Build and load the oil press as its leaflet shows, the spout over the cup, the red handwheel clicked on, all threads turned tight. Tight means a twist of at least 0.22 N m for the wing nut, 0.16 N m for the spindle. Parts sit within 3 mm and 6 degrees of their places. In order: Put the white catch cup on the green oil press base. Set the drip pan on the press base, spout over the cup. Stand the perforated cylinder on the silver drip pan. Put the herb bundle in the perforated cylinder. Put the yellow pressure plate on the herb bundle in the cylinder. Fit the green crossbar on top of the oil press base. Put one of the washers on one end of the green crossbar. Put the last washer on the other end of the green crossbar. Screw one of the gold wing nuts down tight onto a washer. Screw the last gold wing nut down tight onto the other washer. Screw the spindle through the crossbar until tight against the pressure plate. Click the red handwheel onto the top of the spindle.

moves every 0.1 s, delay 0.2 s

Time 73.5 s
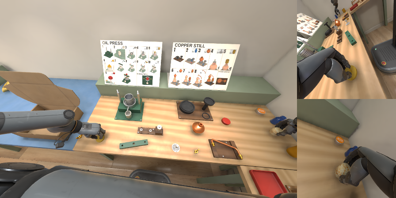C550 R705651314500600500565500576039t517518623i526573625m506573624r487541561e627561247 L424654305500600500403500477009t517467623i525441625m506442624r486458556e377534256

Rr500501498
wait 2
R500497500r500501499 L501495501500499500500
R498491501 L501490503500498500500
R492482502500499500500 L502482511501496500500
R483474503500497500500t501509499i500497500r500501499 L504476519501492500500
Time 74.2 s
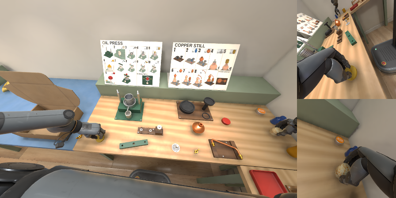C550 R705650314500600500565500576039t516517624i526573624m506572624r487542557e628560247 L424653305500600500403500476009t517467623i525441625m506442624r486458556e377534256

R472469506500495500500t501508499m500496499 L505473530500487500500
R462469507500494501500 L506473538500484500500
R456473509500494501500t501510498i500496499m500495499 L508476543500482499500
R452478511500493501500 L509479545500481499500
R449484511500493501500 L509483542500482500500
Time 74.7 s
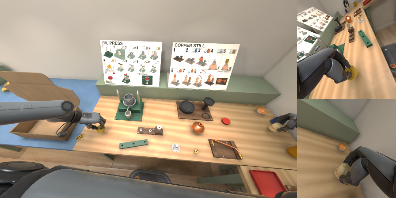C550 R694637316500600499560500580039t517517624i526573625m506573624r486543556e629544238 L426641318499600500409499459009t517467623i525441625m506442624r486458556e379528255

R448487511500492500500m500494499 L508486537501485500500
R447489512501492500500 L506490527501489500500
R447490512501492501500 L503494517501492500500
R447490512500492501500 L501497509
R448490511500492501500
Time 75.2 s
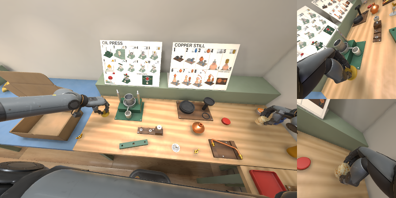C550 R667628322501600500549500587039t517518623i526573625m506573625r486543556e627533229 L430632338500600500425500434009t517467623i525441625m506442624r486458556e377535258

R448490511500492501500
R448491511500492501500
R448490512500492500500
R448490512500492500500
R447490511500492501500
